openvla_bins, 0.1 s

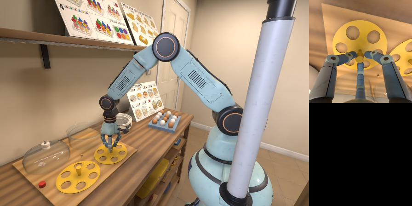R -231 227 746, -9 94 34, -74 16 -65, 24, tips 0 -20 147, 17 10 147, -17 10 147. Base. Camera 540, 8 -94 -34

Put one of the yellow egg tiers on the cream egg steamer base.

128 128 128 128 128 128 7 128 128 128 126 127 128 129 127 128 128 128 128
